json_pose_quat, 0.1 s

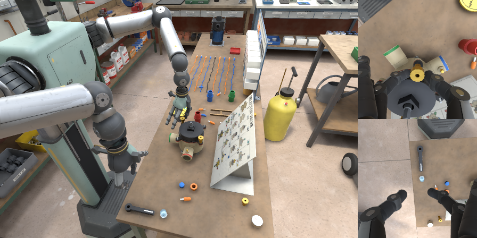R 453 -300 291, 0 1 -100, -1 100 1, 36, tips 0 -28 145, 23 99 133, 0 26 147, -23 101 131. L 520 174 156, -1 -2 -100, 59 81 -3, 22, tips 0 21 145, 23 -87 141, 0 -19 147, -23 -87 141. Base. Camera 722 -619 857, -21 73 -65, 97 23 -5
{"right": {"position": [0.453, -0.300, 0.291], "rotation": [0.002, -0.006, 1.000, 0.003], "gripper": 0.036, "thumb": [0.000, -0.028, 0.145], "index": [0.023, 0.099, 0.133], "middle": [0.000, 0.026, 0.147], "ring": [-0.023, 0.101, 0.131]}, "left": {"position": [0.520, 0.174, 0.156], "rotation": [0.002, -0.309, -0.951, 0.014], "gripper": 0.022, "thumb": [0.000, 0.021, 0.145], "index": [0.023, -0.087, 0.141], "middle": [0.000, -0.019, 0.147], "ring": [-0.023, -0.087, 0.141]}, "base": [0.000, 0.000, 0.000]}

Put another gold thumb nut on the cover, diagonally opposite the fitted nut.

{"right": {"rotation": [0.003, -0.007, 1.000, 0.002], "index": [0.023, 0.103, 0.129], "middle": [0.000, 0.027, 0.147], "ring": [-0.023, 0.103, 0.129]}, "left": {"position": [0.519, 0.174, 0.156], "rotation": [0.002, -0.524, -0.852, 0.014], "gripper": 0.007, "thumb": [0.000, 0.015, 0.143], "index": [0.023, -0.100, 0.132], "middle": [0.000, -0.008, 0.143], "ring": [-0.023, -0.099, 0.131]}}
